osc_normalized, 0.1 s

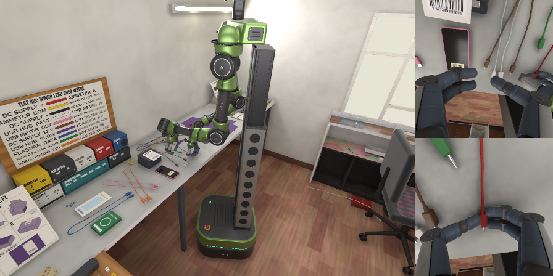R 283 -66 799, -4 -2 -100, -52 -85 4, 6, tips 0 -12 127, 12 11 130, -12 10 130. L 397 70 914, 0 4 -100, -45 -89 -4, 21, tips 0 19 130, 12 -19 130, -12 -19 131. Base. Camera 85 1298 1757, 6 -86 -50, -100 -8 2

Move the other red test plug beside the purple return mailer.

[0.029, -0.018, 0.080, -0.001, 0.004, 0.000, 1.00, 0.000, 0.000, 0.000, 0.000, 0.000, 0.000, 0.000, 0.000, 0.000, 0.000, 0.000, 0.000, 0.000, 0.000, 0.000, 0.67, 0.000, 0.000, 0.000, 0.000, 0.000, 0.000, 0.000, 0.000, 0.000, 0.000, 0.000, 0.000]
